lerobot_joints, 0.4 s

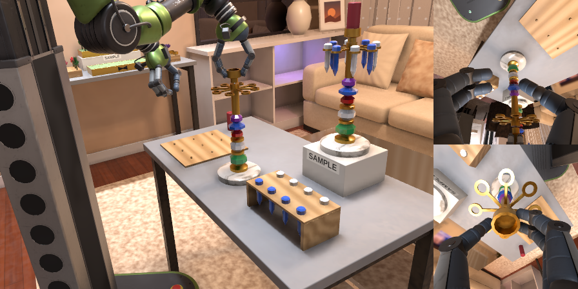R joints -55 13 95 -35 -88 -120, 407 146 330, -1 0 -100, -99 16 1, 33, tips 0 -27 145, 12 24 147, -12 23 146. L joints -62 -47 129 -42 -94 -44, 219 182 268, 31 -14 -94, 42 91 0, 36, tips 0 27 129, 12 -26 131, -12 -26 131. Torso joints 828. Base. Camera 379 -888 538, -3 92 -39, 100 1 -7
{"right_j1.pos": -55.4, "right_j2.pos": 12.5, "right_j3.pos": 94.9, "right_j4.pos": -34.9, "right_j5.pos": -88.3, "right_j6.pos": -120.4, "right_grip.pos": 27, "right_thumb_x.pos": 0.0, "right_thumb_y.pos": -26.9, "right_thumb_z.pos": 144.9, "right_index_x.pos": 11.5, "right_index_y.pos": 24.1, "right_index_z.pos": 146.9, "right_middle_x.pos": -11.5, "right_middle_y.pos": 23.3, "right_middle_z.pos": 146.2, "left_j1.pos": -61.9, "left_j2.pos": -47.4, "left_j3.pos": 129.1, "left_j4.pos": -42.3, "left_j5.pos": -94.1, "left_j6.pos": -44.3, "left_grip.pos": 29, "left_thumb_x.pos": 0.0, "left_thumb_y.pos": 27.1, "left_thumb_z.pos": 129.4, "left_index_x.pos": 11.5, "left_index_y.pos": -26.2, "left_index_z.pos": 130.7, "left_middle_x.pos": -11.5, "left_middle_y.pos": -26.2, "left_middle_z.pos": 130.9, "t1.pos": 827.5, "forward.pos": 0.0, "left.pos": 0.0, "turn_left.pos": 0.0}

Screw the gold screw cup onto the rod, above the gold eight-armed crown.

{"right_j1.pos": -56.3, "right_j2.pos": 15.4, "right_j3.pos": 90.9, "right_j4.pos": -40.0, "right_j5.pos": -97.4, "right_j6.pos": -107.0, "right_grip.pos": 29, "right_thumb_x.pos": 0.0, "right_thumb_y.pos": -29.1, "right_thumb_z.pos": 145.1, "right_index_x.pos": 11.5, "right_index_y.pos": 26.6, "right_index_z.pos": 147.2, "right_middle_x.pos": -11.5, "right_middle_y.pos": 25.7, "right_middle_z.pos": 146.4, "left_j1.pos": -62.1, "left_j2.pos": -47.3, "left_j3.pos": 129.1, "left_j4.pos": -42.3, "left_j5.pos": -94.4, "left_j6.pos": -44.2, "left_grip.pos": 29, "left_thumb_x.pos": 0.0, "left_thumb_y.pos": 27.5, "left_thumb_z.pos": 129.4, "left_index_x.pos": 11.5, "left_index_y.pos": -26.4, "left_index_z.pos": 130.7, "left_middle_x.pos": -11.5, "left_middle_y.pos": -26.7, "left_middle_z.pos": 130.9, "t1.pos": 827.4, "forward.pos": 0.0, "left.pos": -0.1, "turn_left.pos": 0.0}
